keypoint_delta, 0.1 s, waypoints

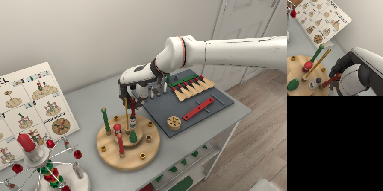R -34 507 494, -3 100 2, -89 -4 45, 4, tips 21 54 176, 34 81 178, 9 77 178, -15 61 79, -31 60 72. Base. Camera 644, 1 68 73, 100 -1 0

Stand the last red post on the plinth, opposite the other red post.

R500506501497501500505501497t501508497i499495498m500498499r500501500l501499500 B500500500
